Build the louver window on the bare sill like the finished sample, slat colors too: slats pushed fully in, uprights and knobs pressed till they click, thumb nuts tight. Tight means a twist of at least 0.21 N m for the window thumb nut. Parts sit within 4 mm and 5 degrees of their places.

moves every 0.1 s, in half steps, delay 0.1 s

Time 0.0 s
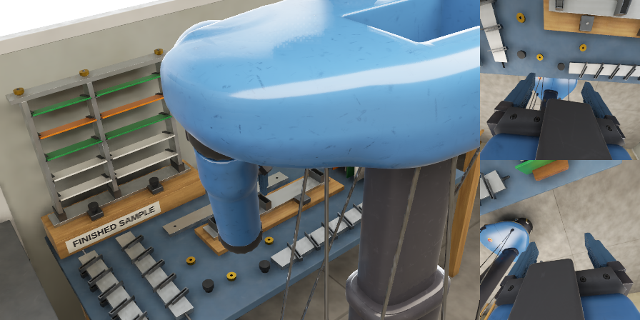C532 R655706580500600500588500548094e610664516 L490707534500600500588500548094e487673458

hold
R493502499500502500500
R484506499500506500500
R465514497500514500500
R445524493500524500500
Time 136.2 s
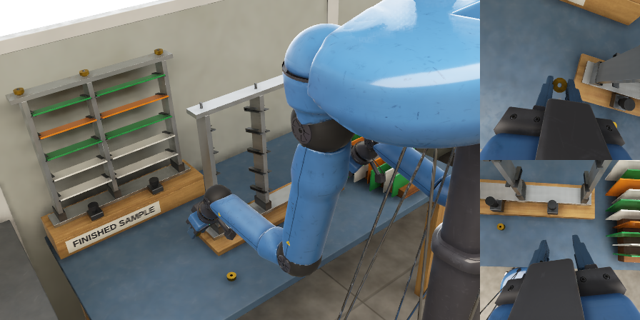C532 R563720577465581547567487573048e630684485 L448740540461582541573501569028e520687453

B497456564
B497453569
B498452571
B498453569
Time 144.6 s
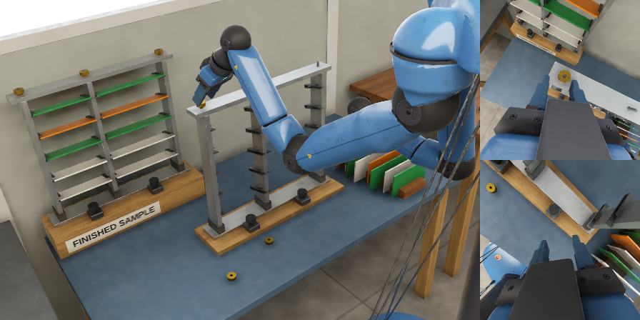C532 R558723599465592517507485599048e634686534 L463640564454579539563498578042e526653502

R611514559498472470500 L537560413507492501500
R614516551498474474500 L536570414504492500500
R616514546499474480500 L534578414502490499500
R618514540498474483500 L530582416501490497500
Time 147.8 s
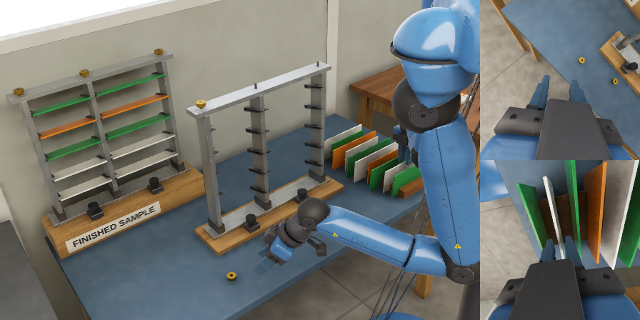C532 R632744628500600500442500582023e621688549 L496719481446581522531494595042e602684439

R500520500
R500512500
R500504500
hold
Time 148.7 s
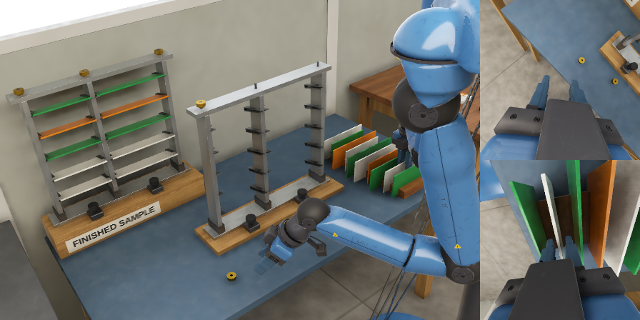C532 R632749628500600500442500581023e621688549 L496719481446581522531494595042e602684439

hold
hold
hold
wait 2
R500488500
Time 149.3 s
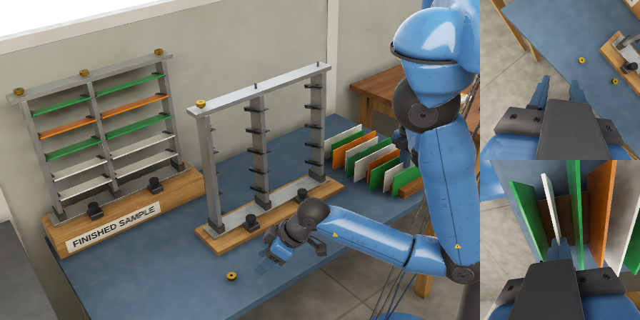C532 R632749628500600500442500581004e621688549 L496719481446581522531494595042e602684439

R500474500
R500454500
R497438499502500499500
R484430490503498496500
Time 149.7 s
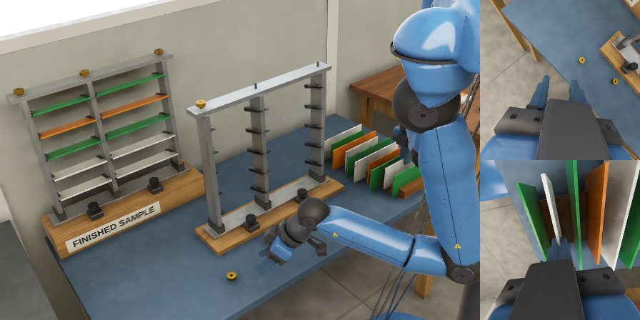C532 R632743628500600500442500581004e621688549 L496719481446581522531495595042e602684439

R465430479506494495500
R440432474510492493500
R419436471513492494500 L499500498
R404448472513492498500
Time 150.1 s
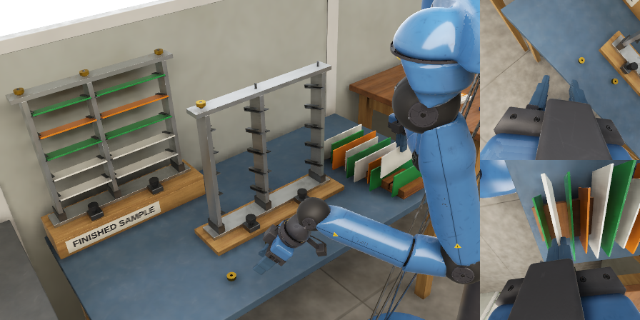C532 R624728624504600506439498579004e621688543 L496719481445581522531495595042e602684439

R394462474513494503500
R389474474513498505500
R388484472514500506500
R388492466516502510500
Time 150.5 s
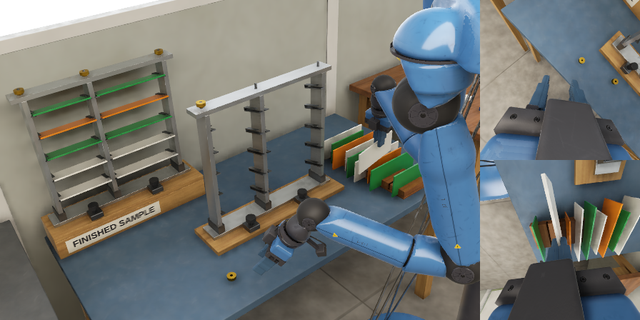C532 R601718618505599516436490576004e624688538 L496719481446581522531495595042e602684439

R389500456516504510500
R395504449517504512500
R398506446520504514500
R403508438522502518500
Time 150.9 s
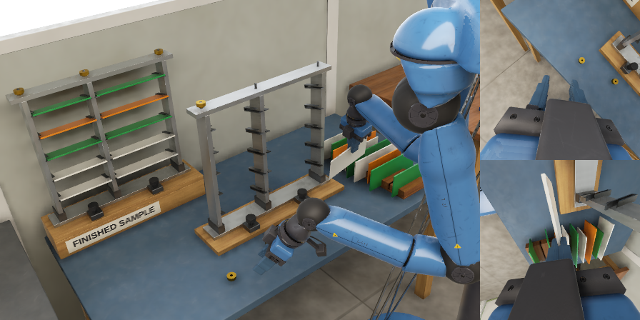C532 R580718611500596528438479576004e630687537 L496719481446581522531495595042e602684439

R407510434523500520500
R410512430525498523500
R409514429527496527500
R408516427527494532500
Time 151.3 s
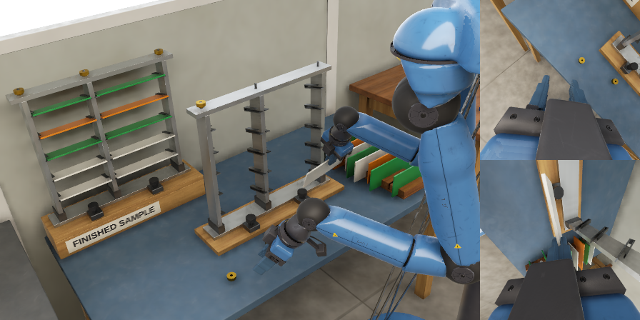C532 R556719595487587547444454569004e637687541 L496719481446581522531495595042e602684439

R407518428527490533500
R407524428527488533500
R405528429527490532500
R404530431528492531500
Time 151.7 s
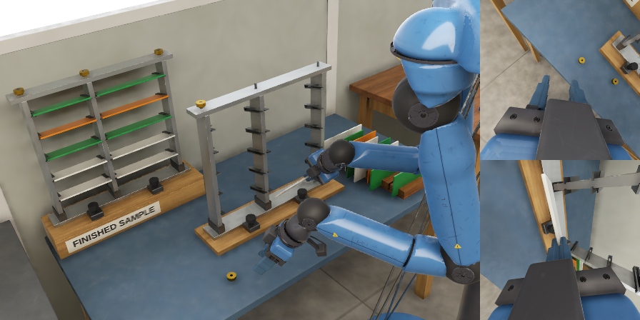C532 R536723579465569563455429554004e636687548 L496719481446581522531495595042e602684439

R406530435529492532500
R410526439527490533500
R418522447527490532500
R435518463520490528500
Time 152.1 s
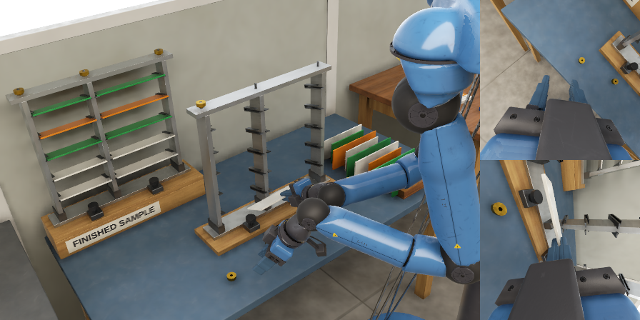C532 R516729565447543573472410533004e621688547 L496719481446581522531495595042e602684439

R450514480512492521500
R462512505507494510500
R471512523502498504500
R484510521
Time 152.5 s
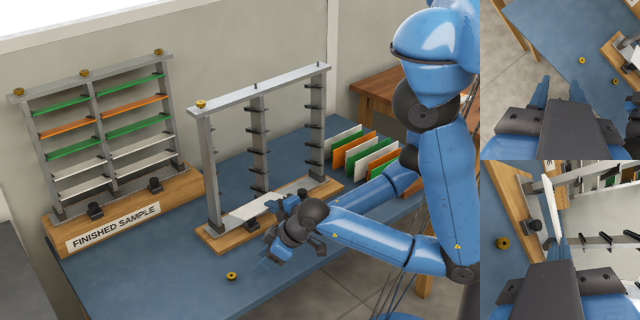C532 R504733561438526574485403521004e610688543 L496719481446581522531494595042e602684439

R494504510
hold
hold
hold
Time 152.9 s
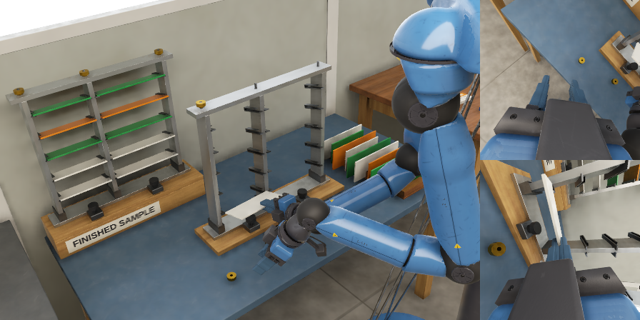C532 R501734564438526574486403522004e608687543 L496719481446581522531494595042e602684439

hold
R497500504
R496500506
R493502508
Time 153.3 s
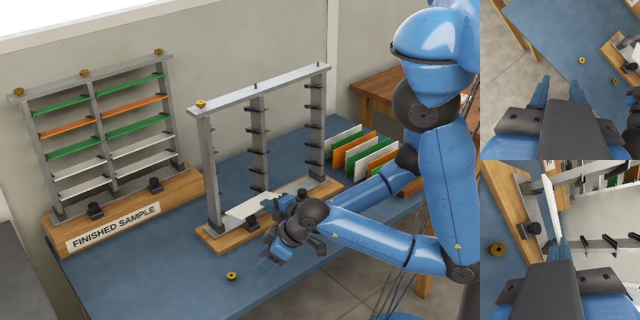C532 R501734564438526574486403522004e608687543 L496719481446581522531494595042e602684439

R492504511
R493504512
R495504509
R496504511
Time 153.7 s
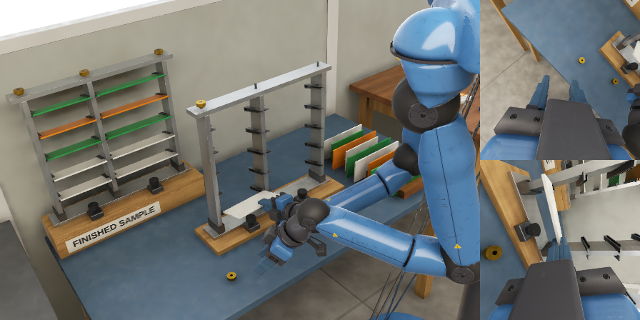C532 R499735566438526574486403522004e606687543 L496719481446581522531494595042e602684439

R495504513
R494504514
R491506513502502499500
R484508517502504499500
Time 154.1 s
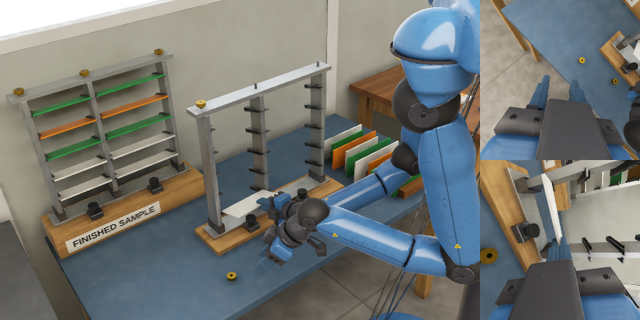C532 R498736569438526574486403522004e605687543 L496719481446581522531494595042e602684439

R477508520502508499500
R476508523503508496500
R475510526501508497500
R477510527
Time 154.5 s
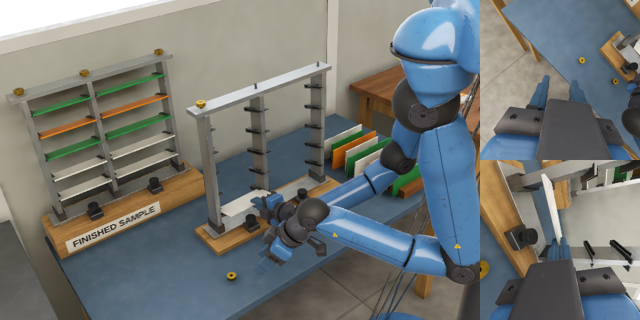C532 R493739574442525578485403521004e597685542 L496719481446581522531494595042e602684439

R481508525
R486506522
R488504517500500500500
R491502513
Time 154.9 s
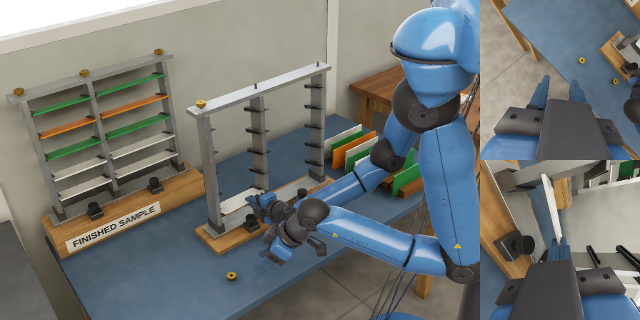C532 R489740579443526578485403521004e590683543 L496719481446581522531494595042e602684439

R493502508
R495500504
R495500504500500500500
hold
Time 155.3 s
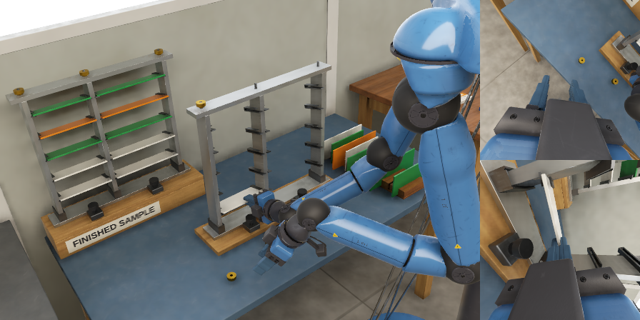C532 R488741581444526579485403521004e587682543 L496719481446581522531494595042e602684439

hold
hold
R498500501
hold
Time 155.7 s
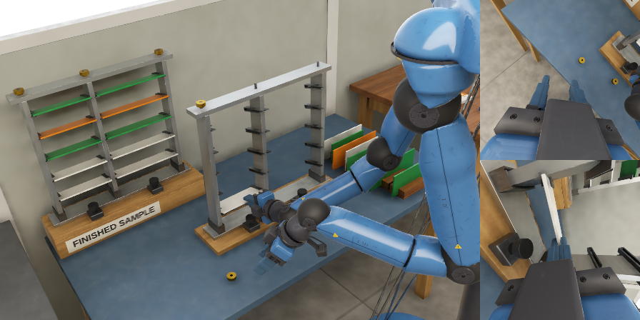C532 R488741581444526579485403521004e587682543 L496719481445581522531494595042e602684439

hold
R499500503
R500500500
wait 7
R500500500500500500516
hold
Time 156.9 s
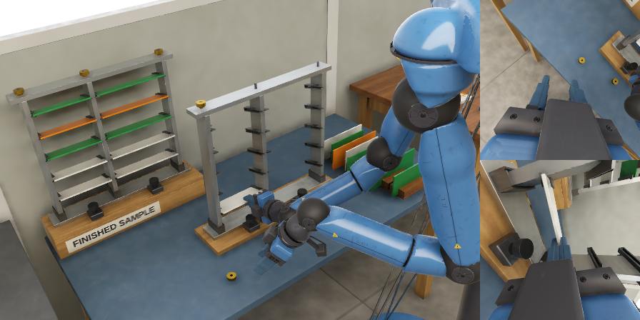C532 R488741581444526579485403521004e587682543 L496719481446581522531494595042e602684439

hold
hold
R502498499
R505496493
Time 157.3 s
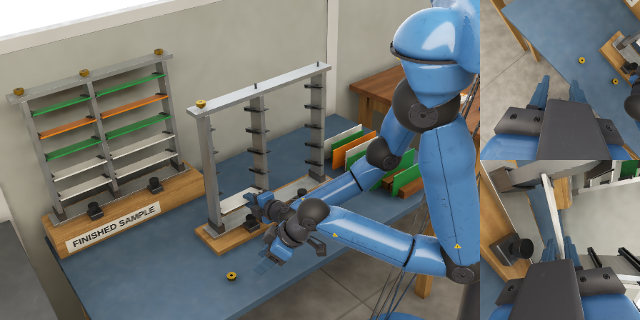C532 R488741581444526579485403521020e587682543 L496719481446581522531494595042e602684439

R511496486
R519490475
R529486468
R537486480496502495500
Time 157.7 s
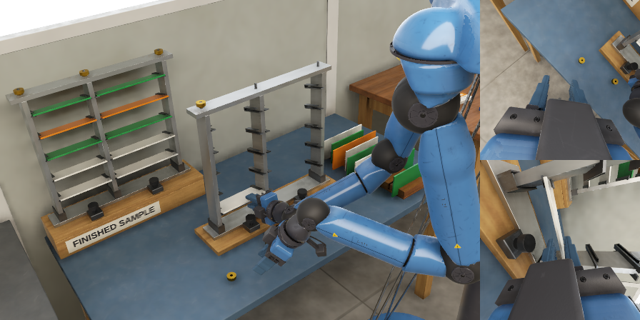C532 R491739576444526579485403521020e591683542 L496719481446581522531494595042e602684439

R543486501490502494500
R557486521483502488500
R572486538479502484500
R586484547474502479500
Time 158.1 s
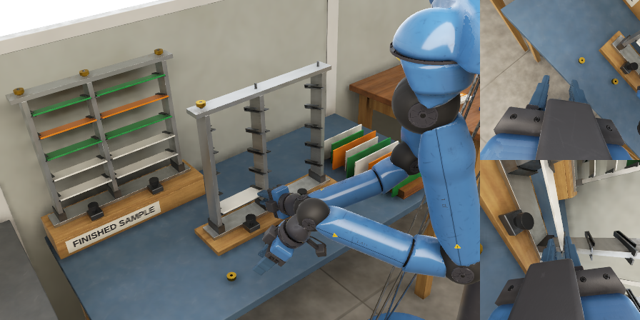C532 R502736578447538576478407531020e605687544 L496719481446581522531494595042e602684439

R594480552470502479504
R597476557470502479500
R598474559472502478500
R597474562472504478500
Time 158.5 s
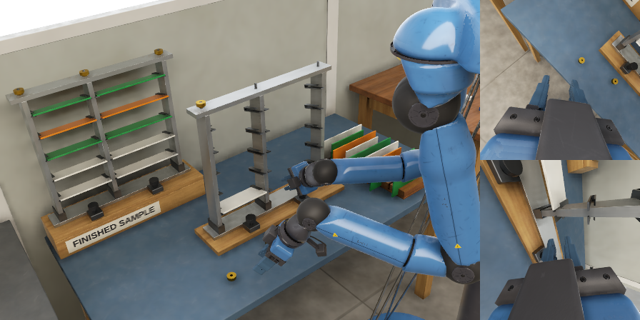C532 R524732590456562565465422551024e627688547 L496719481446581522531494595042e602684439

R594476565472506478500
R593476568472506478500
R593478568472506478500
R594480570472504480500
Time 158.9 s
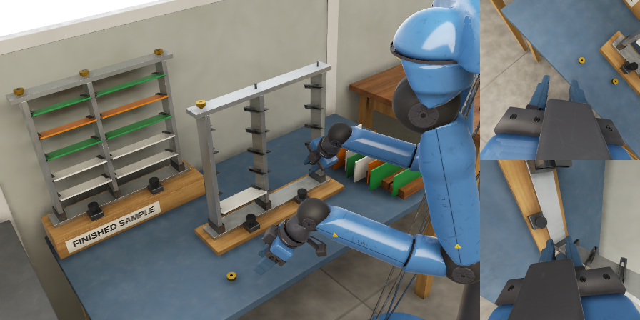C532 R545726604470581550456442568024e635687541 L496719481446581522531494595042e602684439

R592480570472502480500
R592484573472500480500
R592488578472500480500
R588492579473500482500
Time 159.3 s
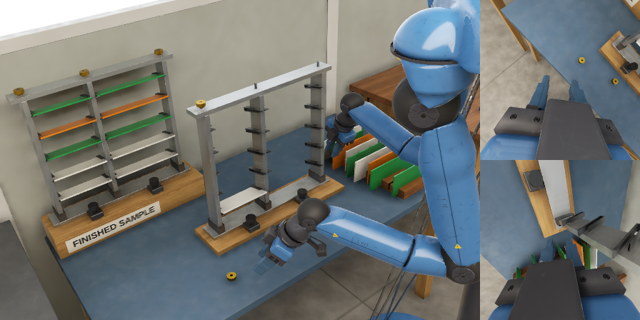C532 R566722619481593531449464578024e627688540 L496719481446581522531494595042e602684439

R585496583474498484500
R581500587474498484500
R578506591477500485500
R574512595480500486500
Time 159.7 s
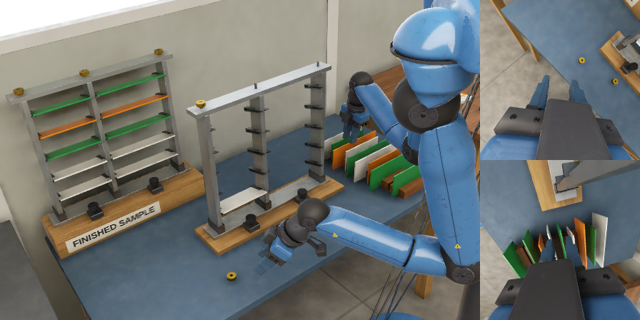C532 R584722637491599511445486582024e617688556 L496719481446581522531494595042e602684439

R568518598483500488500
R563526596490498489500
R556536591496498491500
R544542572
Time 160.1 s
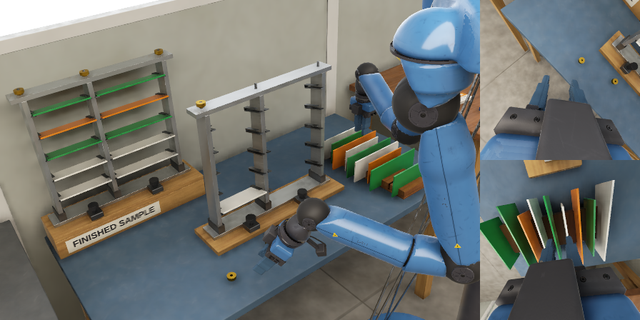C532 R599727658498600500443499582024e614683578 L496719481446581522531494595042e602684439

R532546547501500497500
R517548525
R506548508
R501532502
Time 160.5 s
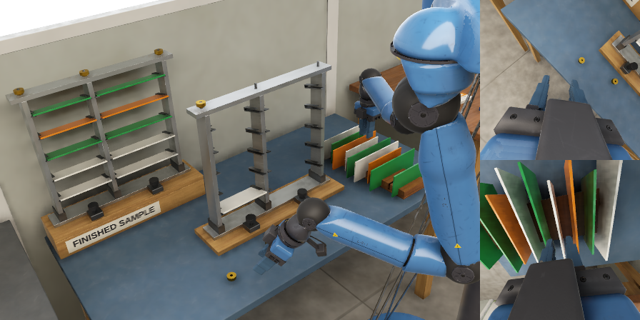C532 R604736667499600499442500582024e615679587 L496719481446581522531494595042e602684439

R498514501
R498504501
hold
hold
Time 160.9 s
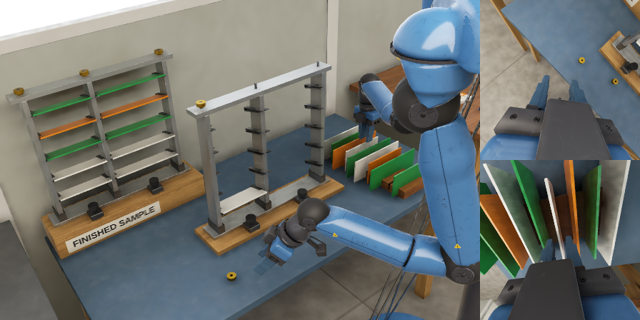C532 R604741667500600500442500582024e615679588 L496719481446581522531494595042e602684439

hold
R500506500
R502516499
R502524499499498498500
R500526500
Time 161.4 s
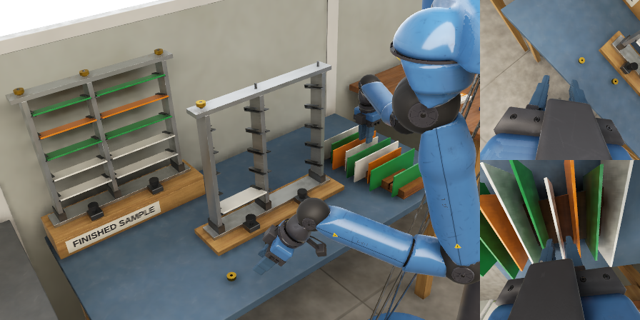C532 R604743667500600500443500582024e615679588 L496719481446581522531494595042e602684439

R500524500
R502520499
R500512500
R500504500
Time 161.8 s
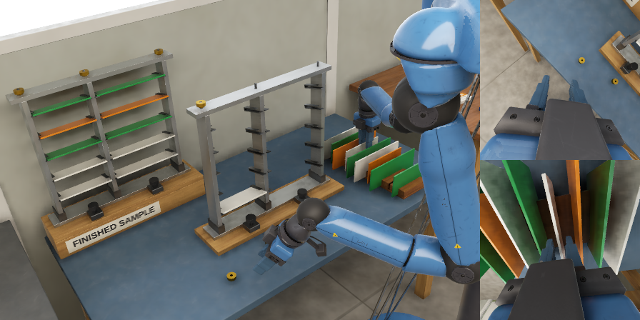C532 R605748667500600500442501581024e615678588 L496719481446581522531494595042e602684439

hold
R500500500502500499476
R500500500
hold
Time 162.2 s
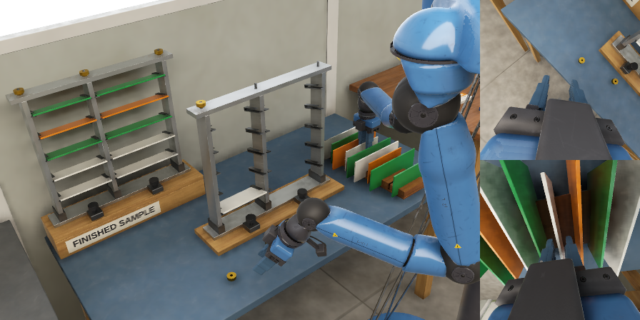C532 R605749667501600500442500581024e615678588 L496719481446581522531494595042e602684439

hold
hold
hold
hold
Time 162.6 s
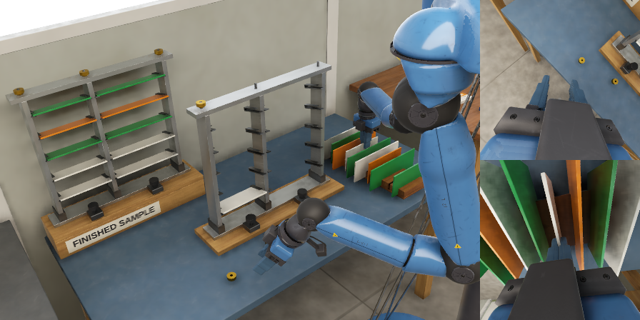C532 R605749667501600500442500581004e615678588 L496719481446581522531494595042e602684439

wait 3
R500490500
R500474500
R500452500
R498432496501500502500
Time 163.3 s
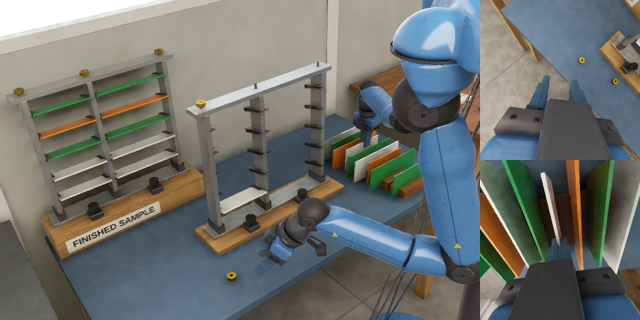C532 R605746667501600500442500581004e615679588 L496719481446581522531495595042e602684439

R491422482504502503500
R482422464509502505500
R469428442515502504500
R460434424520504504500
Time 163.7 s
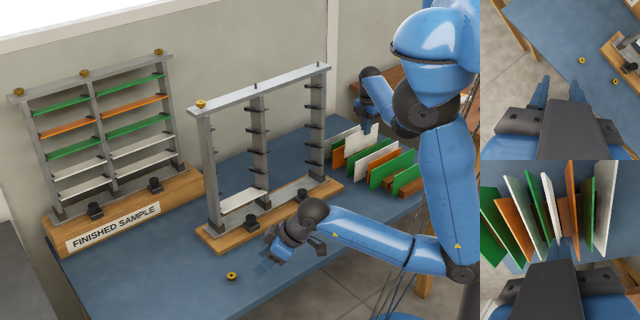C532 R603730663499600505443495582004e615681582 L496719481446581522531495595042e602684439

R456442415520504504500
R453448409520504504500
R452452408519504502500
R450456407519504502500
